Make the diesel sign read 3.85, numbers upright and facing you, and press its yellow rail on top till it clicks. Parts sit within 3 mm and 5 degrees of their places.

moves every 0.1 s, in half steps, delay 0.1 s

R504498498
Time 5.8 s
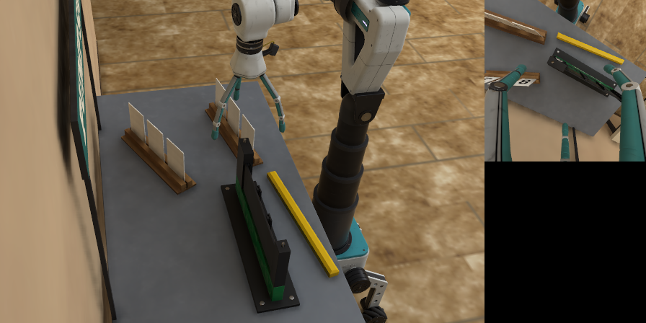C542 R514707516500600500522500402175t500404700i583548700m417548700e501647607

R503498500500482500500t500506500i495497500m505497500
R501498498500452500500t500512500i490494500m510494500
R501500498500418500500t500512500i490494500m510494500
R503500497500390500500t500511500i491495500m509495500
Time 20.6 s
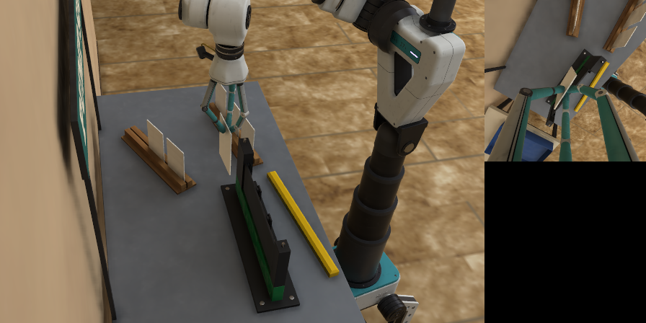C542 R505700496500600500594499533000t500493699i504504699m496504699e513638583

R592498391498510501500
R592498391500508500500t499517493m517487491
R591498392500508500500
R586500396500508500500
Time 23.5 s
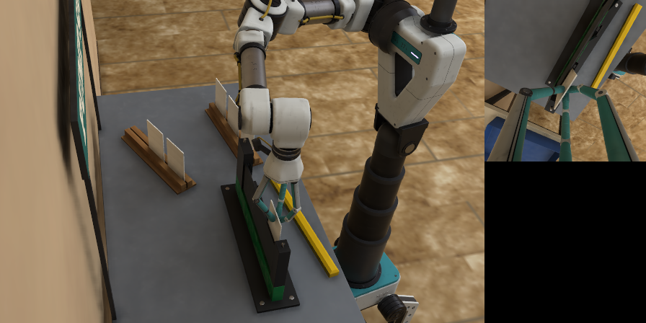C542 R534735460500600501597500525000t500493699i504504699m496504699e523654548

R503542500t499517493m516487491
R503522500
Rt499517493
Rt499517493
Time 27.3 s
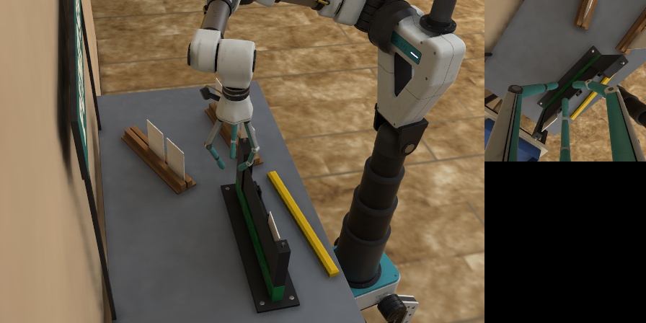C542 R505723497500600499588500547036t500476700i521512700m479512700e510648584

R419498608503486500500
R419498608502486499500
R419498608502488499500
R419498608500488500500
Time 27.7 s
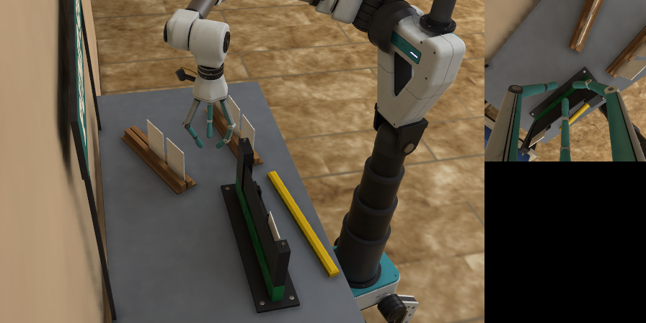C542 R491723516500600500584500554036t500476700i521512700m479512700e508650602

R419498608501486502500e508508583
R420504605501486502500e509510575
R423516602501486502500e508514565
R435538585500488500500
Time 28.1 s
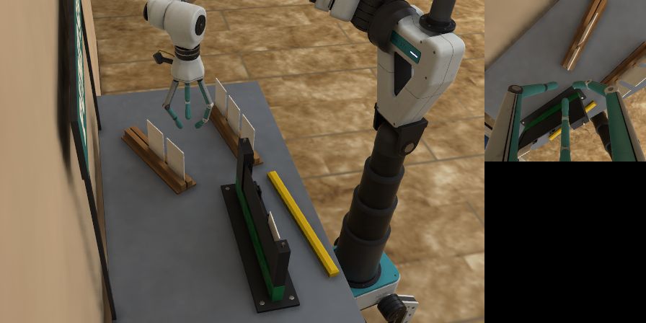C542 R476724535500600500580500561036t500476700i521512700m479512700e509652616

R455566562
R475586536
R491598515
R498590504
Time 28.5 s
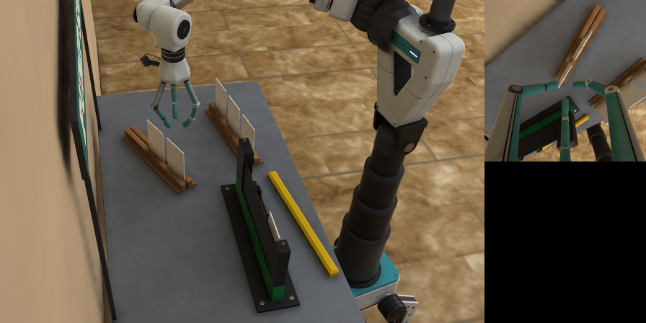C542 R468736546501600499577500564036t500476700i521512700m479512700e510657624

R504570499501500502500
R503544498
hold
hold
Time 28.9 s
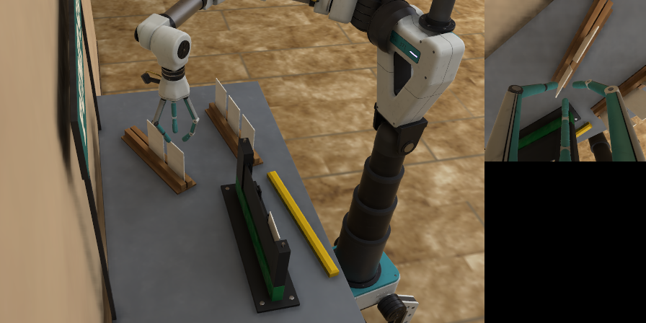C542 R468748546500600500577500564036t500476700i521512700m479512700e509663624

hold
hold
R503512500
R503526498t500503500i497498500m503498500
R502540499t500505500i495497500m505497500
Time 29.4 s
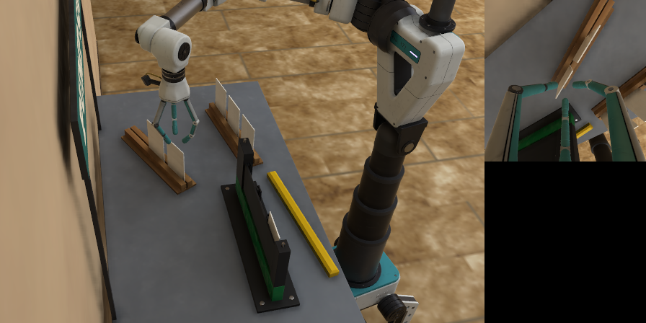C542 R468749546500600500577500564036t500476700i521512700m479512700e509664624

R500546497t500505500
R500544497t500505500i495497500m505497500
R500538497t500505500i495497500m505497500
R500522497t500505500i495497500m505497500
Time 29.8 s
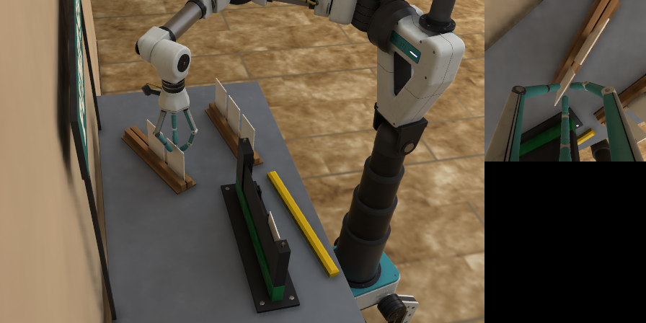C542 R468757545500600500577500564022t500482700i515508700m485509700e509667623

Rt500505500i495497500m505497500
Rt500505500i495497500m505497500
Rt500505500i495497500m505497500
Rt500505500i495497500m505497500
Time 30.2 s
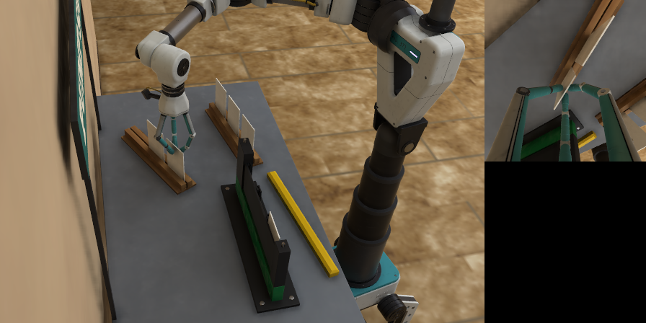C542 R467760545500600500577500564008t500489700i509505700m491505700e508669622

Rt500505500i495497500m505497500
Rt500502499i498499499m502499499
Rt500507497i492494496m508495496
Rt500513494i485490492m515490492
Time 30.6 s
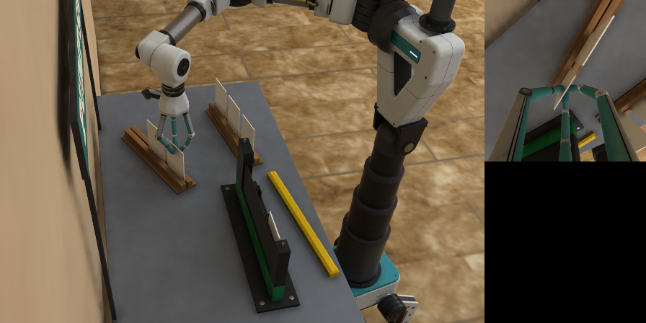C542 R467760545500600500577500564003t500491700i506504701m494504700e508669623

Rt500518493i480487490m520487490
Rt500517493
Rm518488491
hold
R503494498t500516494m518487491
R503480498
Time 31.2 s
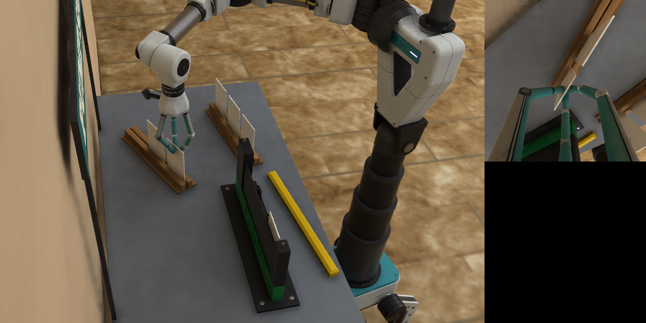C542 R467760545500600500577500564000t500493699i504503699m496503699e508669623

R503462498
R503436500
R503416500500504500500e502462503
R502390499500508500500i482487490m517487491e504450502
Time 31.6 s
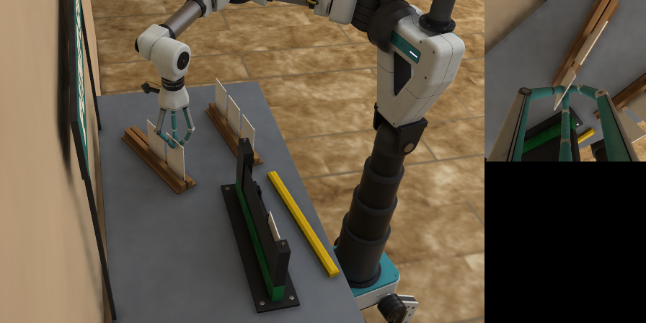C542 R467753545500600500577500564000t500493699i504503699m496503699e509667623

R503374498500510500500e506444501
R506364498500512500500
R506360498500514500500
R509360495502514499500
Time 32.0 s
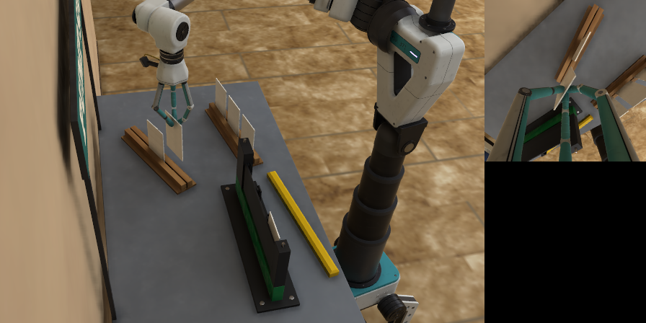C542 R467732545500600499581500559000t500493699i504503699m496503699e510657624

R514362486502514499500
R534372468502516499500
R553390448500518500500i483486491m517486491
R575420427500518500500
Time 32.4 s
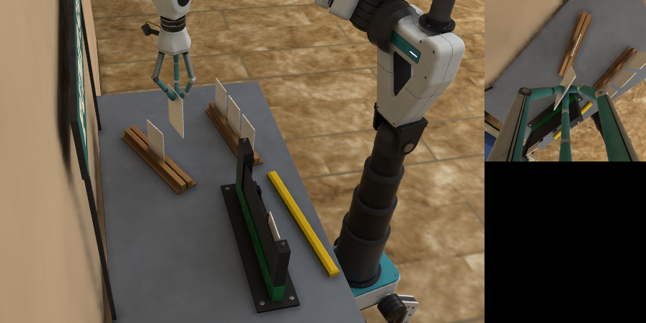C542 R470709542500600500586500551000t500493699i504503699m496503699e511648621

R590448413501516502500e502464448
R599474406502514499500e501472443
R601488402502514499500
R604496402500514500500
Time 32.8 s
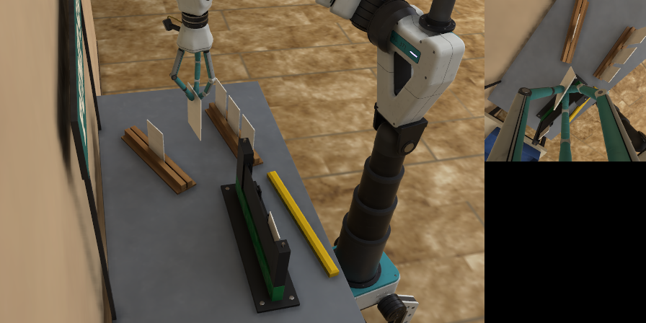C542 R485700527500600500591500542000t500492699i504503699m496503699e512641613

R601498402500514500500
R604498402500512500500
R601498402499512498500
R604498402499512498500
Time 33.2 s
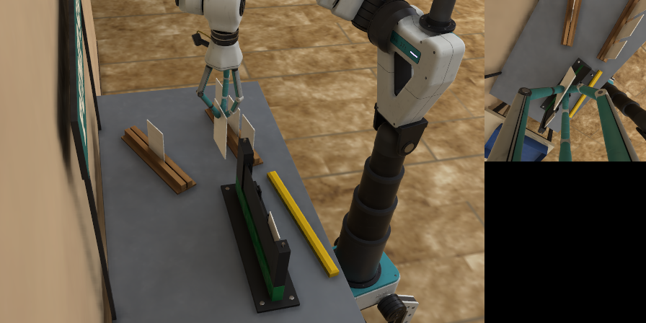C542 R502700510500600501594500535000t500492699i504503699m496503699e512638599

R604498402499514498500
R602498403500514500500e522482411
R596502408500514500500
R577518426500510500500i483485491m516485491
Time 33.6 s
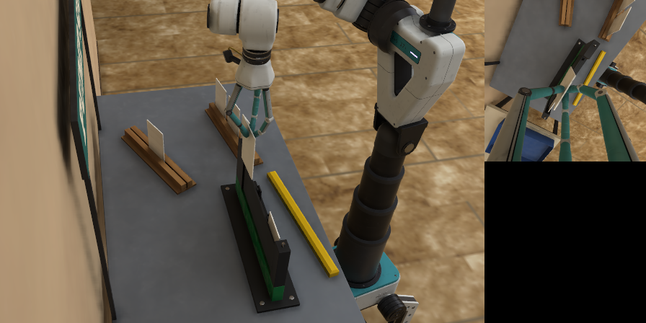C542 R519700493500600501596500527000t500492699i504503699m496503699e514635583

R554538449
R530548474497504500500
R514546492
R506528498
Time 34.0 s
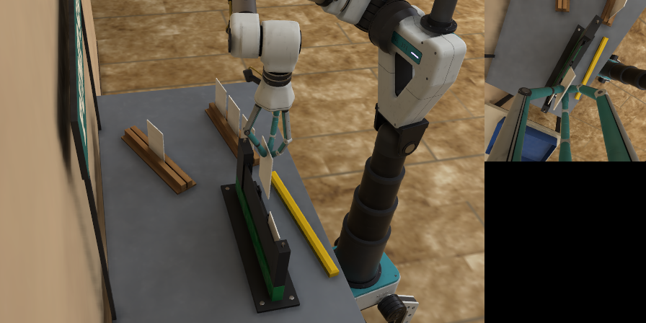C542 R528706485500600501597500524000t500492699i504502699m496502699e517636573

R503512500
hold
hold
hold
R504510499
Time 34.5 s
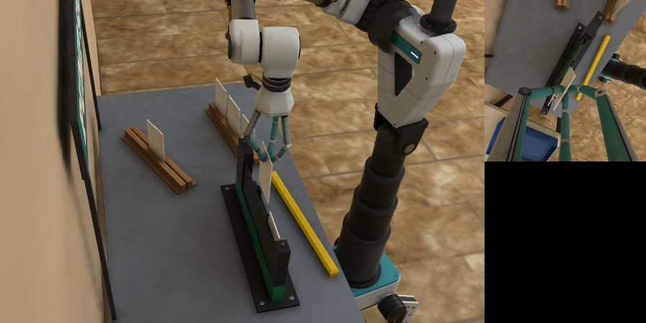C542 R528709485500600500597500523000t500492699i504502699m496502699e516637573

R506522501
R506536501500500503500
R506540501i484485491m515486491
R504540499
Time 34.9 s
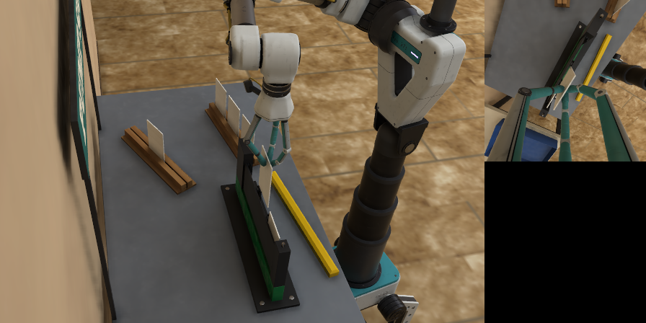C542 R528714485500600500597500523000t500492699i504502699m496502699e515639573

R506534498
R504532499
R504532499
R504542499
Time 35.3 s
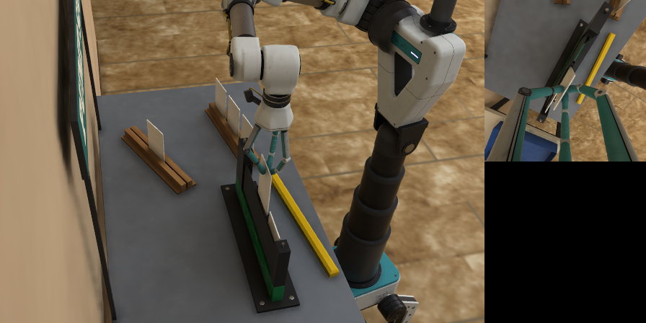C542 R528720485499600500597501523000t500492699i504502699m496502699e514642573

R502554499
R502568499
R502576499
R504578499
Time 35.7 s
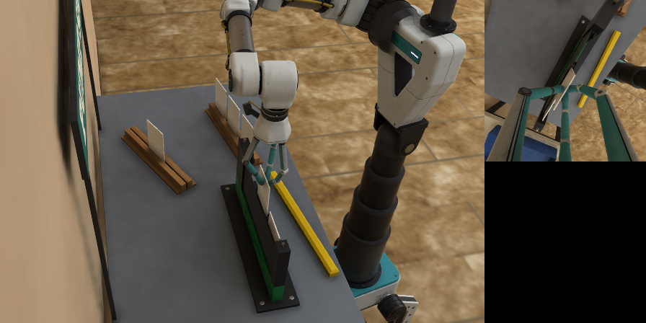C542 R528730485499600500597501523000t500492699i504502699m496502699e513646572

R504574499
R504558499
R504542499t500517493i485485491m514486492
R503522500
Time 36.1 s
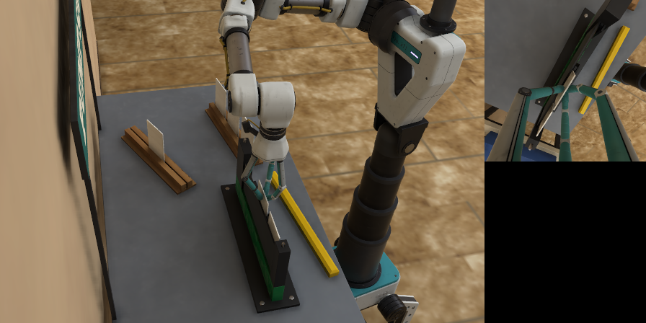C542 R528743485499600500597501523000t500492699i504502699m496502699e512653571

hold
R502500499
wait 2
Rt500509497i493493496m507493497
Rt500500501i500500501m500500501
Rt500499500i501500500m499500500
Rt500499500i501501500m499501500
Ri501500499m499500499
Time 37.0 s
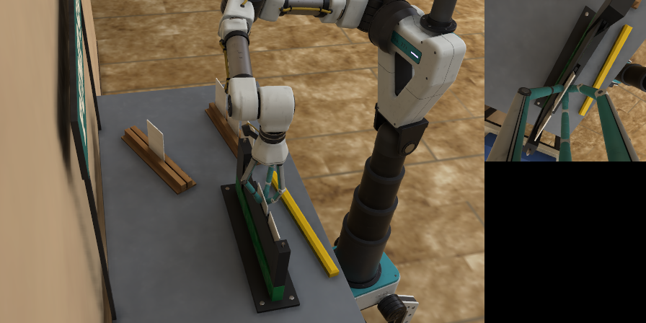C542 R528745485499600499597501523002t500490700i505503700m495503700e512655571

hold
R504490499t500496500i505502500m495502500
R504474499500498500500t500492499i509505500m491505500
R503448500
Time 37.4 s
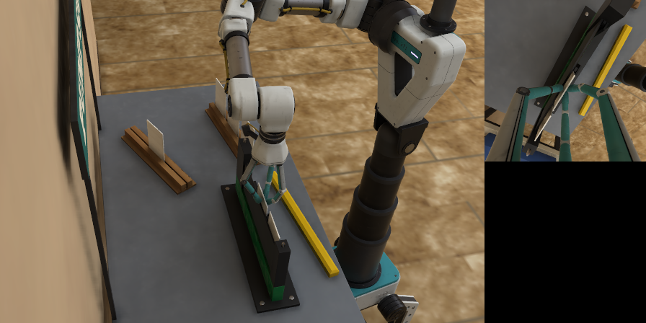C542 R528744485499600499597501523008t500487700i509504699m492504699e512655571

R503418500500496500500t500498500i504503500m496503500e506458511
R499402518500496500500t500497501i504503501m496503501e506444526
R496402547500494500500t500494501i507504501m493504501e498448555
R489426583502492499500
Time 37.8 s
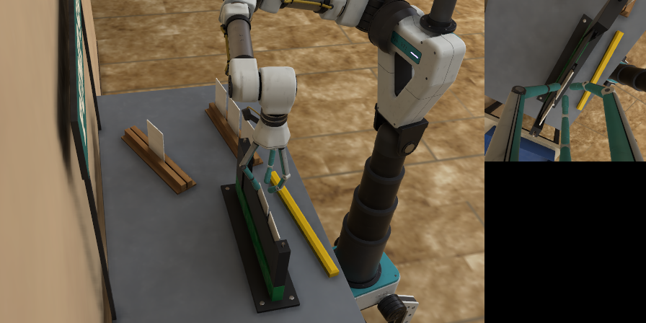C542 R528731486499600499597501525024t500481699i516509699m484509699e512648573

R483458611i504502500m496502500
R480482626502494499500
R481494633502494499500
R482498632503494500500
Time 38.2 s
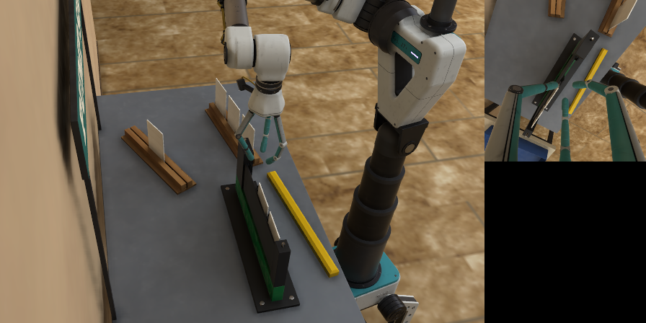C542 R525724505500600499596501529035t500476700i521512700m479512700e510643590

R482498632503494500500
R482498632503494500500e512512634
R482498632502494499500e521514639
R482498632502494499500e530518640
